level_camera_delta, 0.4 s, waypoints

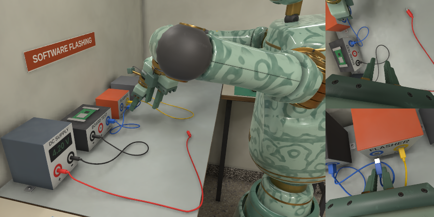R -127 458 1016, -46 88 11, 26 1 96, 14. L -33 326 766, -26 94 24, 67 35 -65, 25. Base. Camera 511, 0 42 91, 100 0 0

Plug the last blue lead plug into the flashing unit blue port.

R489504504500500499486 L500500500 B500500500
